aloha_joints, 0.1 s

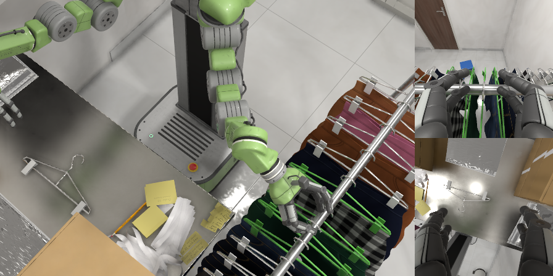R joints 5 50 57 11 69 -148 132, 671 -212 354, 9 12 -99, 30 -95 -9, 126, tips 18 -74 147, 18 74 147, -18 74 147, -18 -74 147. L joints 46 50 53 43 104 118 -107, 421 760 583, 0 85 -53, 100 -1 0, 51, tips 18 33 146, 18 -34 146, -18 -34 147, -18 34 147. Torso joints 683. Camera 944 830 1905, -36 -28 -89, -63 78 1
[0.802, 0.879, 0.922, 0.755, 1.816, 2.061, -1.872, 0.41, 0.018, 0.033, 0.146, 0.018, -0.034, 0.146, -0.018, -0.034, 0.147, -0.018, 0.034, 0.147, 0.084, 0.872, 0.988, 0.197, 1.197, -2.587, 2.301, 1.00, 0.018, -0.074, 0.147, 0.018, 0.074, 0.147, -0.018, 0.074, 0.147, -0.018, -0.074, 0.147, 0.683]

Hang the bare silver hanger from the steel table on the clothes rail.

[0.760, 0.814, 1.005, 0.778, 1.740, 2.131, -1.920, 0.40, 0.018, 0.034, 0.146, 0.018, -0.033, 0.146, -0.018, -0.034, 0.147, -0.018, 0.034, 0.147, 0.085, 0.872, 0.987, 0.198, 1.197, -2.587, 2.300, 1.00, 0.018, -0.074, 0.147, 0.018, 0.074, 0.147, -0.018, 0.074, 0.147, -0.018, -0.074, 0.147, 0.683]
